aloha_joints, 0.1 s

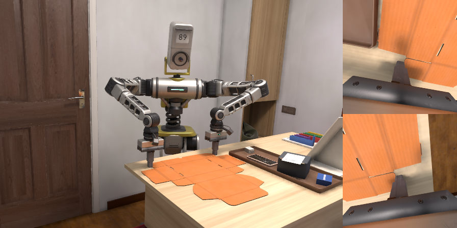R joints 98 25 -122 77 -76 64 -159, 520 -155 13, 1 -1 -100, 45 -89 1, 0. L joints 102 47 -124 123 -97 65 -78, 347 186 12, -1 0 -100, 45 -89 -1, 0. Torso joints 419. Base. Camera 1751 -171 507, -98 8 -20, 8 100 4
[1.784, 0.829, -2.167, 2.148, -1.686, 1.131, -1.369, 0.00, 1.714, 0.432, -2.128, 1.348, -1.322, 1.125, -2.781, 0.00, 0.419, 0.000, 0.000, 0.000]

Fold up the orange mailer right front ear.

[1.787, 0.839, -2.171, 2.145, -1.691, 1.125, -1.469, 0.00, 1.748, 0.513, -2.147, 1.515, -1.367, 1.103, -2.610, 0.00, 0.419, 0.000, 0.000, 0.000]
